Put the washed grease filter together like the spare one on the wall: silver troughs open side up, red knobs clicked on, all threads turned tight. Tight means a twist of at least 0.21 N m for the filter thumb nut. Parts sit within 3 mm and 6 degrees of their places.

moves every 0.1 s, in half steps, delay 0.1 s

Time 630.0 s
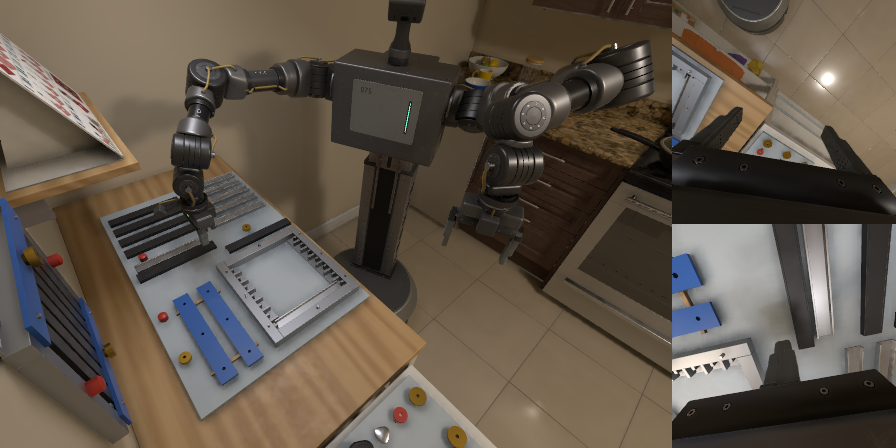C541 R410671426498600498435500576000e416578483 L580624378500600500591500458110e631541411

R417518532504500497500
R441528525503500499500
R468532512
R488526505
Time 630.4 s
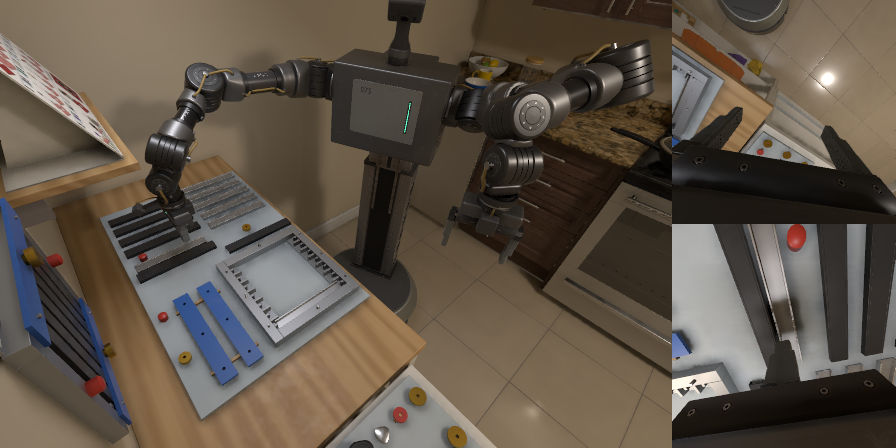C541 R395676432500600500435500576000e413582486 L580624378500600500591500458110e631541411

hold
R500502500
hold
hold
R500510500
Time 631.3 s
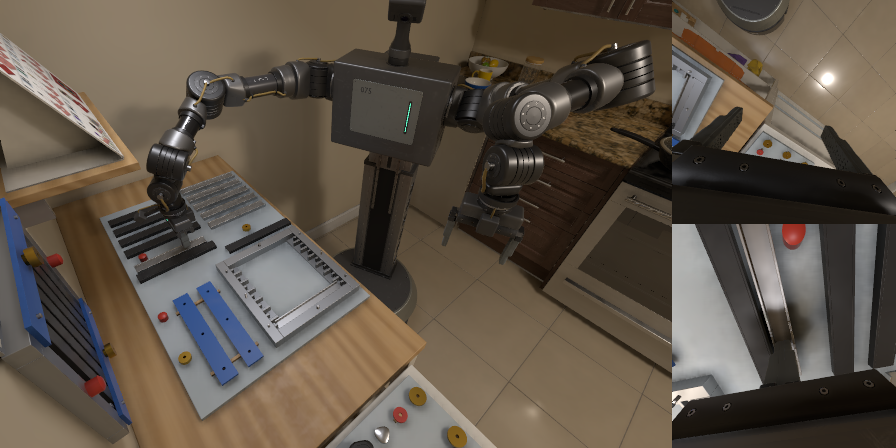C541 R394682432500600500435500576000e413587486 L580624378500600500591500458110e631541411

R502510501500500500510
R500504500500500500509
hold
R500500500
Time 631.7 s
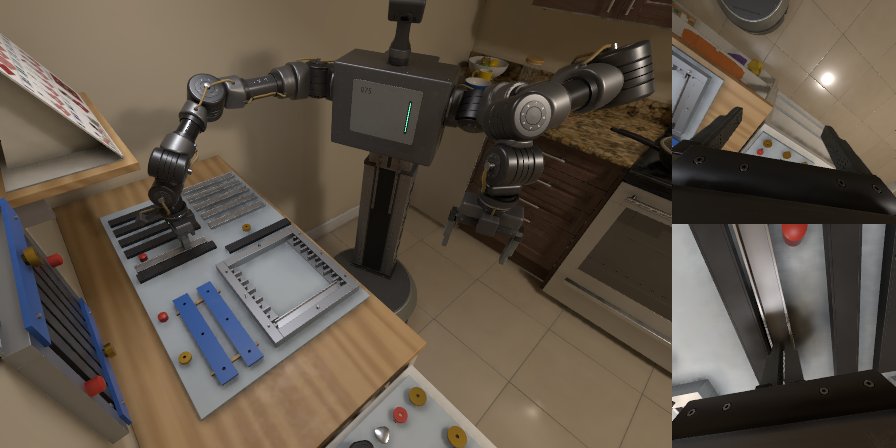C541 R394684432500600500435500576005e414588485 L580624378500600500591500458110e631541411

R500498500
R500482500
R503462499
R516446495
R533442490498500499500
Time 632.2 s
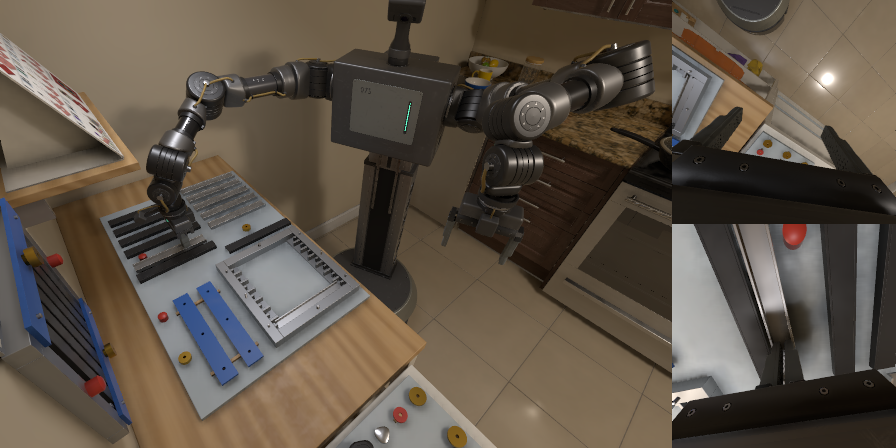C541 R394681432500600500435500576004e413586486 L580625378500600500591500458110e631541411

R561448480
R584462471497500496500
R601480464497500496500
R608492461496500495500
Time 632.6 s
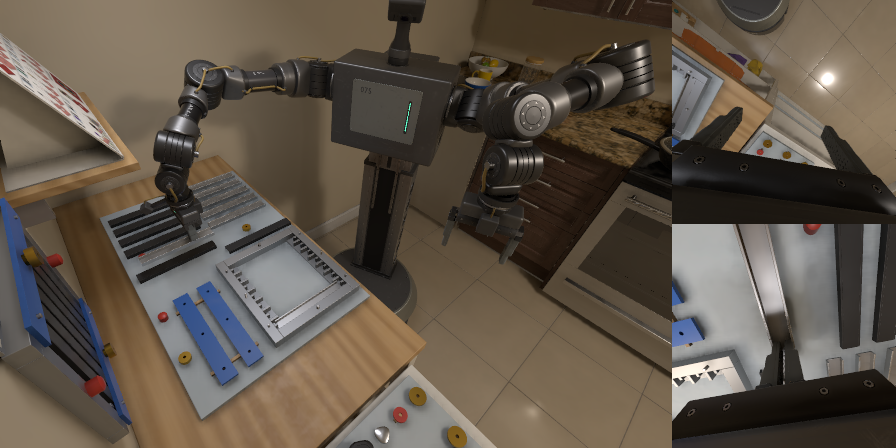C541 R403672429500600499435501576004e414580486 L580624378500600500591500458110e631541411

R612498461
R611498462496500495500
R610498461
R610500461496500495500
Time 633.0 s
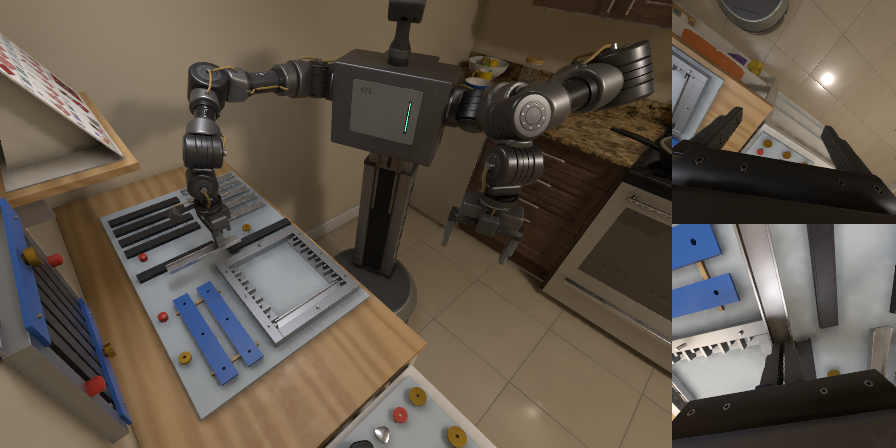C541 R427670420503600496436505576004e418580480 L580624378500600500591500458110e631541411

R610500460496500495500
R610500461495500497500
R610498461495498497500
R610500464496498495500e553502456
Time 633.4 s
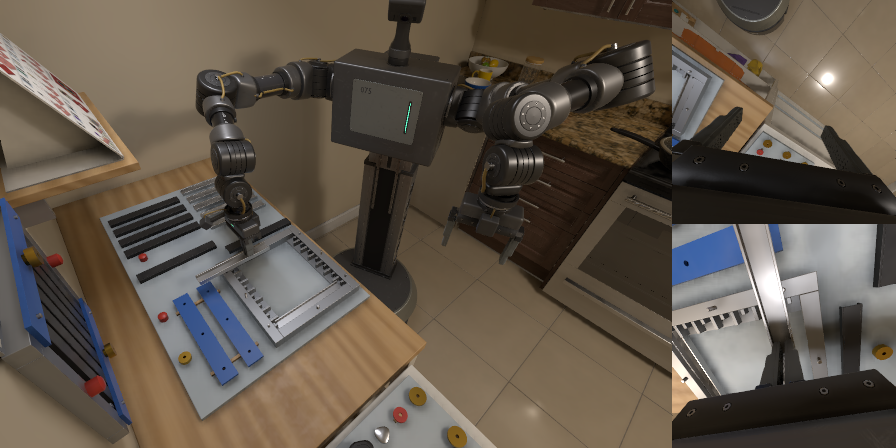C541 R449670412506600493436509576004e426581472 L580624378500600500591500458110e631541411

R611500462496500495500
R610500461495500497500
R610502461495500497500
R607504462496500495500
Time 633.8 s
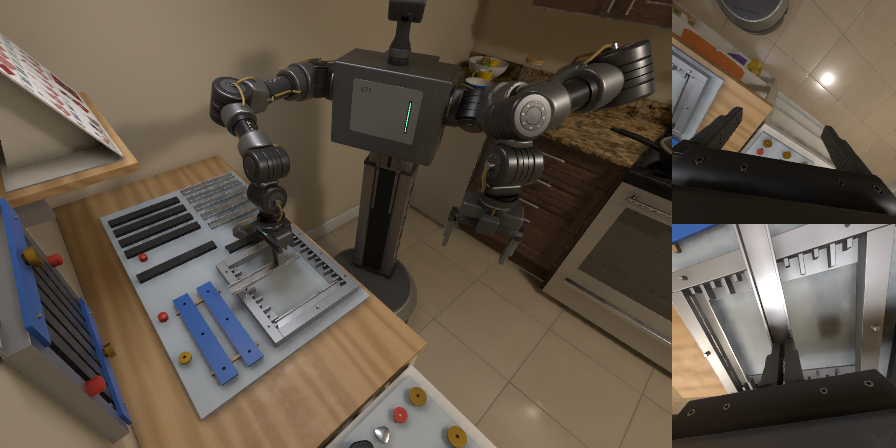C541 R469670406508599491436512576004e438583463 L580624378500600500591500458110e631541411

R595514467
R578524474496500498500
R548532483
R523532492
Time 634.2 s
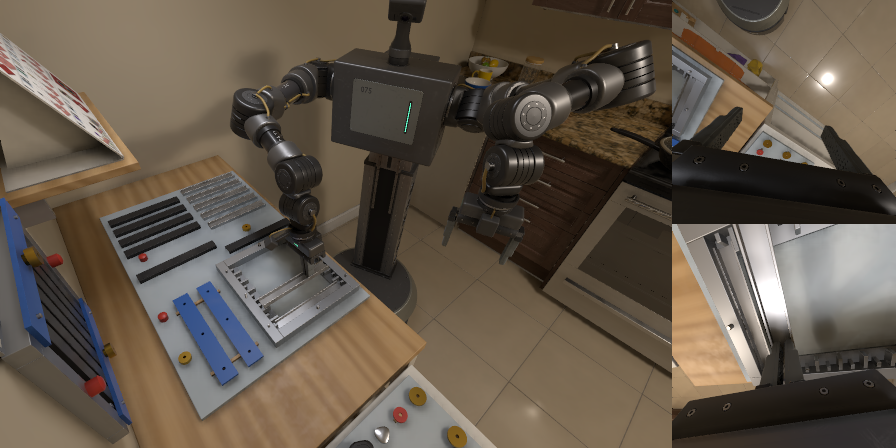C541 R490672399510599489436515575004e452586455 L580625378500600500591500458110e631541411

R504520497
R499506502
R499500502
hold
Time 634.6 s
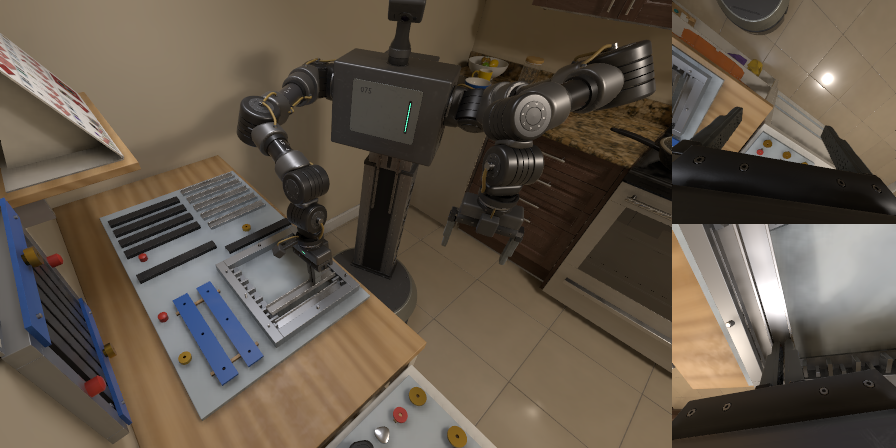C541 R494677397510599488436516575004e455590454 L580624378500600500591500458110e631541411

hold
R500504500498500499500
R500510500
R497510501
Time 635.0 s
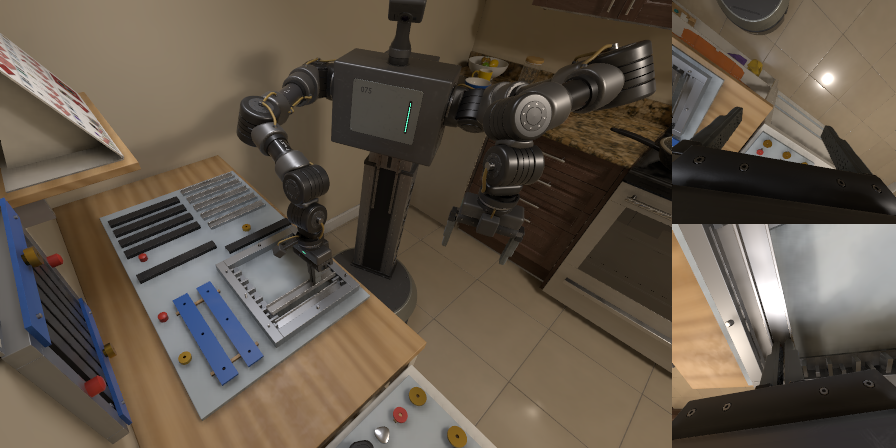C541 R494678397510599487436516575004e455590454 L580625378500600500591500458110e631541411

R496506503
R498508504504500502500
R501512503510500507500
R500516500514500512500
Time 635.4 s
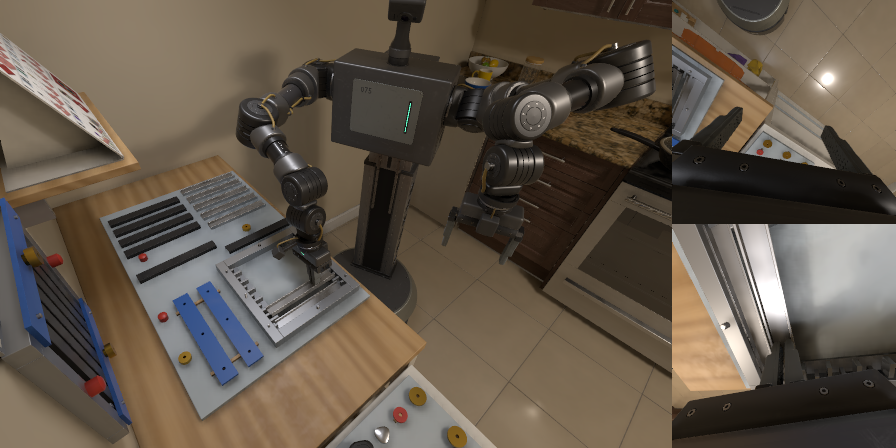C541 R494680397511599488436516575004e455591454 L580624378500600500591500458110e631541411

R501516498516500513500
R501514498512500511500
R502508501510500507500
R500504500504500505500
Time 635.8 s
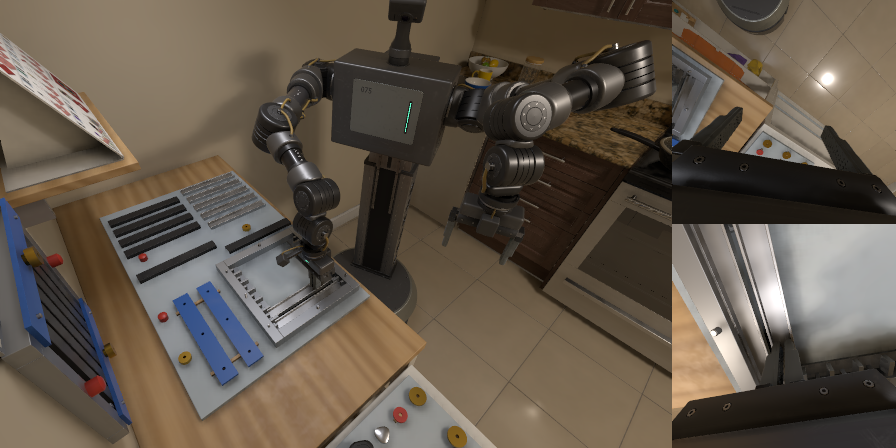C541 R494683397503600498435504576004e467592450 L580625378500600500591500458110e631541411

hold
R500500500
hold
hold
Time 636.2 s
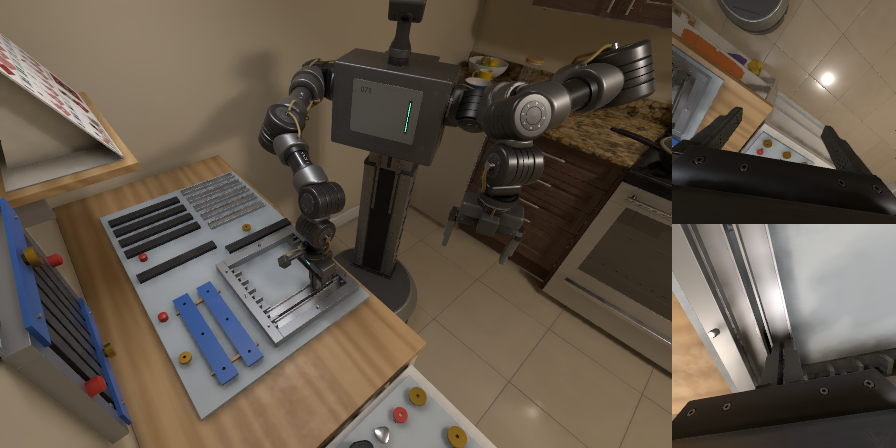C541 R494683397500600500435501576004e470593449 L580624378500600500591500458110e631541411

R500500500500500500495
hold
hold
hold
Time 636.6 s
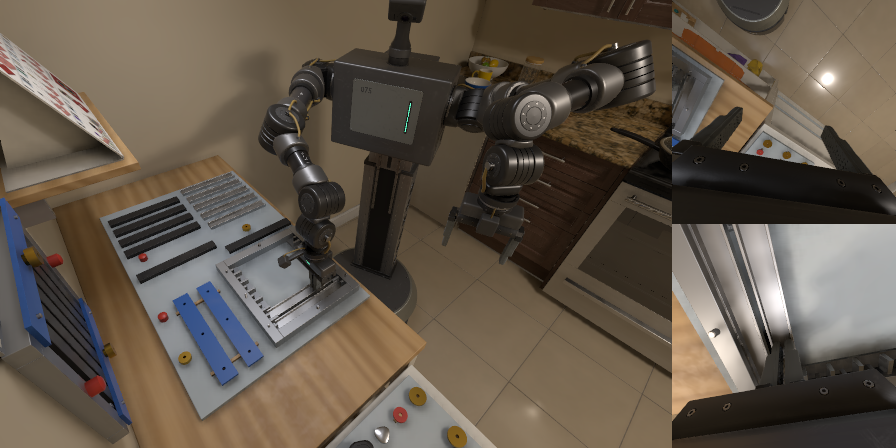C541 R494683397500600500435501576004e470593449 L580624378500600500591500458110e631541411

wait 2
R500490500
R500474500
R493456508
R483450518e463454510
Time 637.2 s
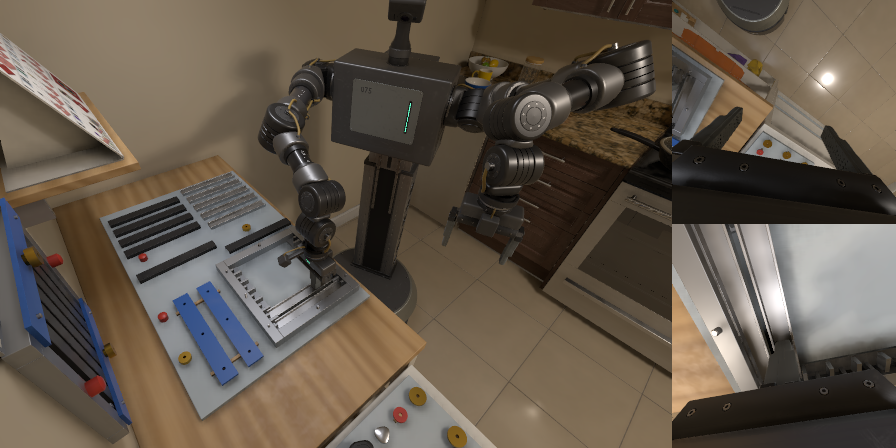C541 R494681397500600499435501576000e470591449 L580625378500600500591500458110e631541411

R462454536e439442520
R441464554
R425478571
R419490579
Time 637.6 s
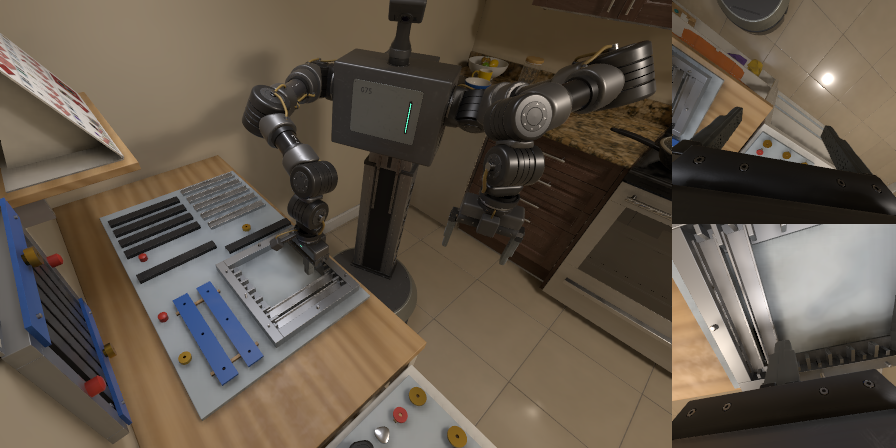C541 R488672403500600499435501576000e458581453 L580625378500600500591500458110e631541411

R418496581
R418498581
R419500579e410486565
R418500581e418490567
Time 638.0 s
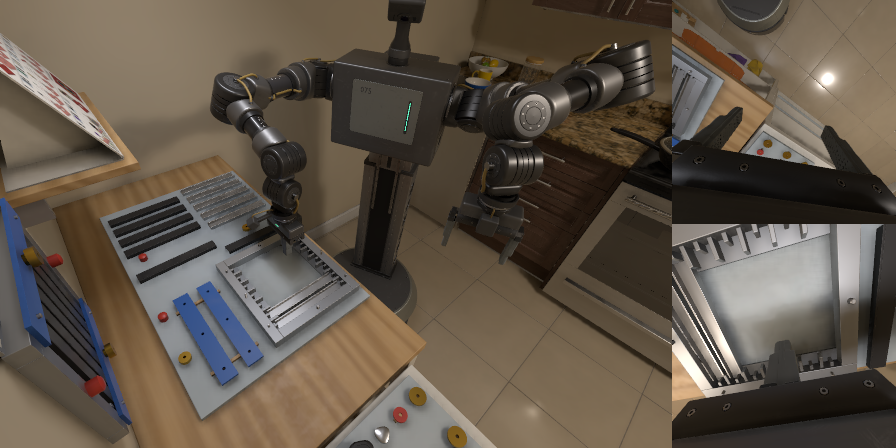C541 R471671419500600499435501576000e436579465 L580624378500600500591500458110e631541411

R418500581e423492572
R418500581
R419500579
R418500581502500501500
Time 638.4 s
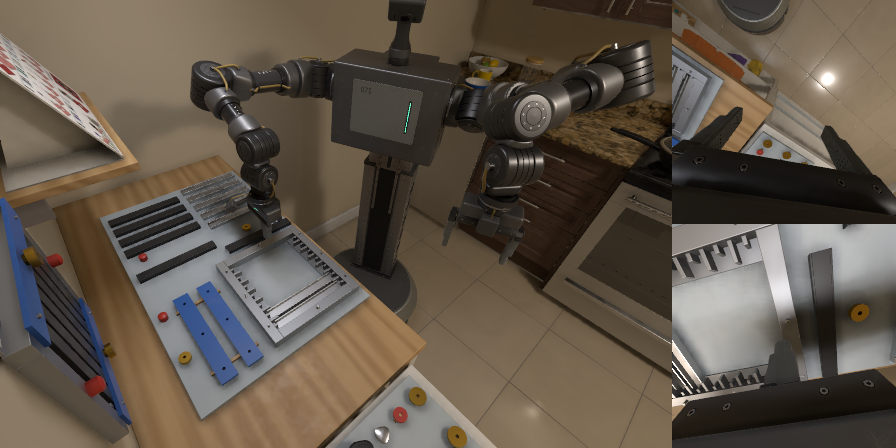C541 R454671435501600499435501576000e419577479 L580625378500600500591500458110e631541411

R418500581
R418500581
R419500579
R419504579e457500597
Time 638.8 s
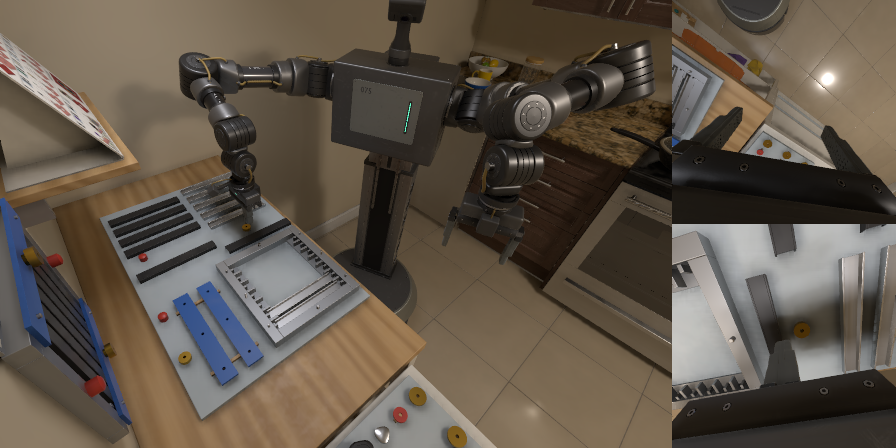C541 R438671452500600500435500576000e406578498 L580624378500600500591500458110e631541411

R425510575
R436518563
R455526546
R472532526
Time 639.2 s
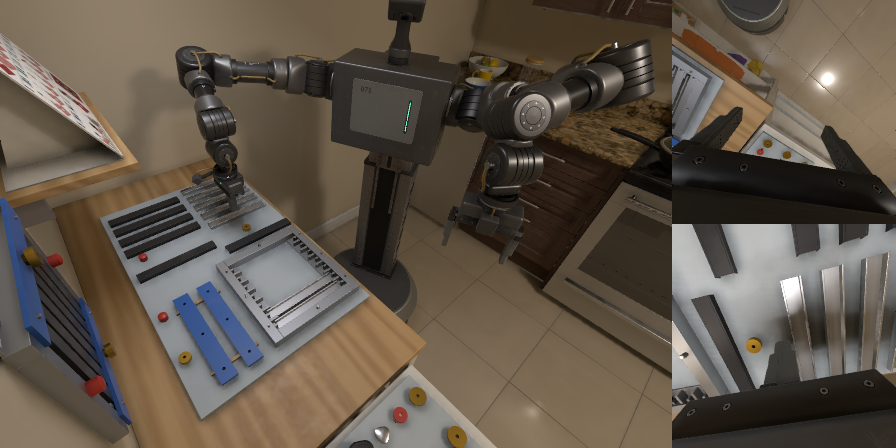C541 R423673467500600500435501576000e399579517 L580624378500600500591500458110e631541411

R488526509
R497514501
hold
hold
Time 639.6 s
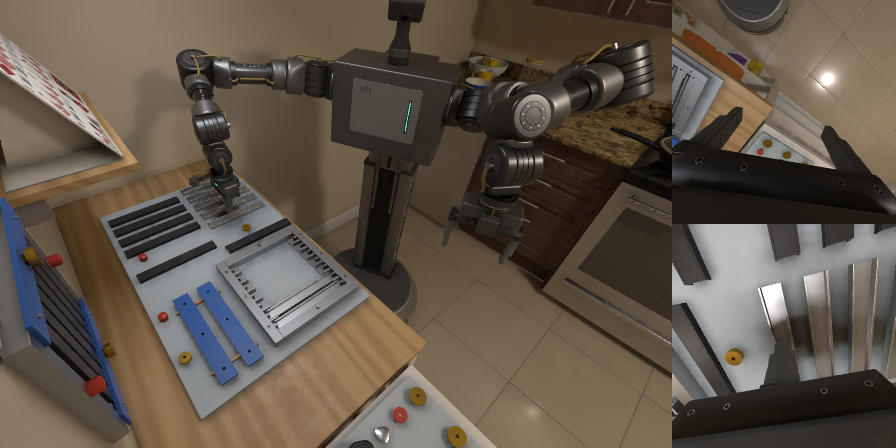C541 R419678470500600500435500576000e397582520 L580625378500600500591500458110e631541411

hold
R500510500
R500522500
R500528500
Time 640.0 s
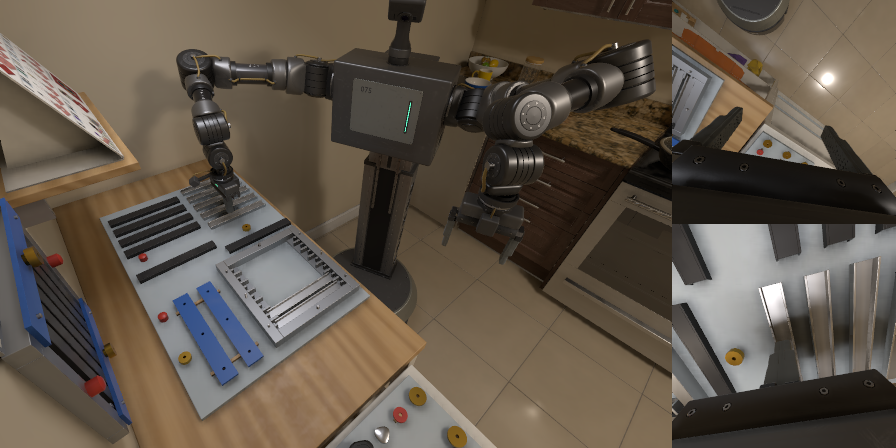C541 R419679470500600500435500576000e397583520 L580624378500600500591500458110e631541411

R502526501
R500520500
R500512500500500500510
R500504500500500500509
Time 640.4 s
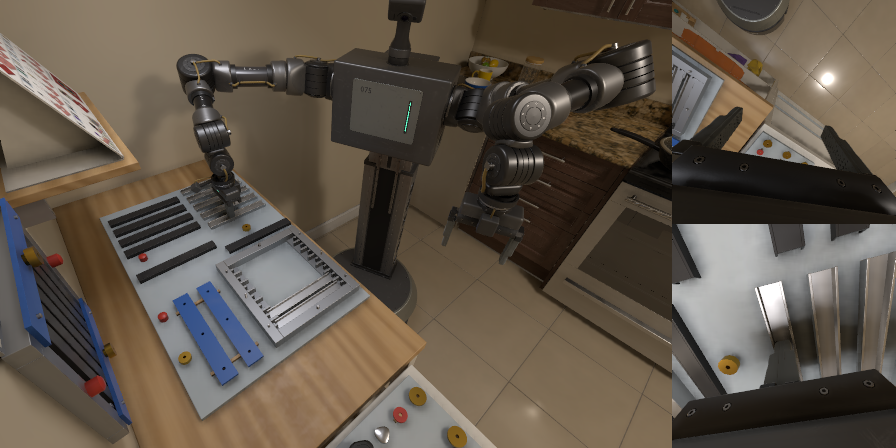C541 R419684470500600500435500576000e397586519 L580624378500600500591500458110e631541411

hold
hold
R499496502
R499482502
